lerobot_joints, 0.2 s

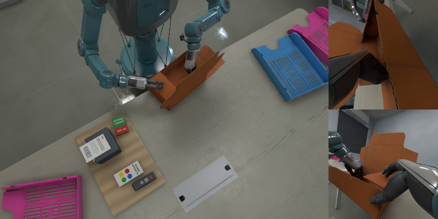R joints 11 29 11 113 92 -60 -22, 491 -211 832, 15 74 -66, 79 31 53, 78, tips 15 0 124, 22 93 126, 4 93 126. L joints 57 18 -63 110 18 -77 4, 532 8 768, 39 22 -89, -53 85 -2, 0, tips 13 -39 124, 19 -49 124, 3 -52 125. Torso joints 182. Base. Camera 902 -425 1744, -28 18 -94, 55 84 0
{"right_j1.pos": 11.0, "right_j2.pos": 28.6, "right_j3.pos": 11.2, "right_j4.pos": 112.8, "right_j5.pos": 91.9, "right_j6.pos": -60.0, "right_j7.pos": -22.3, "right_grip.pos": 82, "right_thumb_x.pos": 15.0, "right_thumb_y.pos": -0.2, "right_thumb_z.pos": 124.2, "right_index_x.pos": 21.6, "right_index_y.pos": 93.0, "right_index_z.pos": 125.6, "right_middle_x.pos": 3.6, "right_middle_y.pos": 93.5, "right_middle_z.pos": 125.8, "left_j1.pos": 56.8, "left_j2.pos": 18.3, "left_j3.pos": -62.8, "left_j4.pos": 110.5, "left_j5.pos": 17.5, "left_j6.pos": -76.9, "left_j7.pos": 4.3, "left_grip.pos": 0, "left_thumb_x.pos": 12.6, "left_thumb_y.pos": -38.5, "left_thumb_z.pos": 124.1, "left_index_x.pos": 19.3, "left_index_y.pos": -49.0, "left_index_z.pos": 124.1, "left_middle_x.pos": 3.1, "left_middle_y.pos": -52.3, "left_middle_z.pos": 125.1, "t1.pos": 181.8, "forward.pos": 0.0, "left.pos": 0.0, "turn_left.pos": 0.0}

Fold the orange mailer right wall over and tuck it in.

{"right_j1.pos": 16.0, "right_j2.pos": 32.1, "right_j3.pos": 7.0, "right_j4.pos": 110.9, "right_j5.pos": 92.1, "right_j6.pos": -64.6, "right_j7.pos": -23.4, "right_grip.pos": 77, "right_thumb_x.pos": 15.4, "right_thumb_y.pos": 3.0, "right_thumb_z.pos": 124.4, "right_index_x.pos": 21.6, "right_index_y.pos": 92.9, "right_index_z.pos": 125.6, "right_middle_x.pos": 3.4, "right_middle_y.pos": 92.1, "right_middle_z.pos": 126.0, "left_j1.pos": 56.5, "left_j2.pos": 18.4, "left_j3.pos": -63.1, "left_j4.pos": 109.3, "left_j5.pos": 17.9, "left_j6.pos": -76.2, "left_j7.pos": 4.0, "left_grip.pos": 0, "left_thumb_x.pos": 18.9, "left_thumb_y.pos": -69.0, "left_thumb_z.pos": 109.8, "left_index_x.pos": 19.8, "left_index_y.pos": -33.8, "left_index_z.pos": 116.1, "left_middle_x.pos": 4.6, "left_middle_y.pos": -41.7, "left_middle_z.pos": 119.5, "t1.pos": 181.2, "forward.pos": 0.0, "left.pos": 0.0, "turn_left.pos": 0.0}
